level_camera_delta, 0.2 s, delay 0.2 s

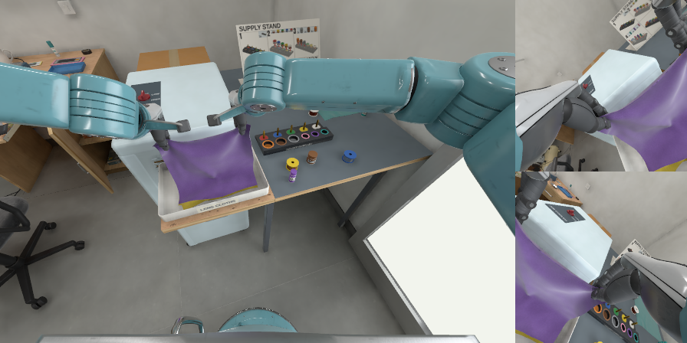R -44 316 408, -5 99 16, -29 -16 94, 0, tips 14 40 125, 21 49 125, 4 48 126. L -222 316 352, -5 99 16, 30 16 -94, 0, tips 13 -39 125, 20 -50 125, 5 -49 126. Base. Head 0 50. Camera 519, 0 77 64, 100 0 0

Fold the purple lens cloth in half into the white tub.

R492525526499500500500t503519493i499489495m500494496 L492525526499500499500t504481493i499512495m500505497 B500500500 E499500
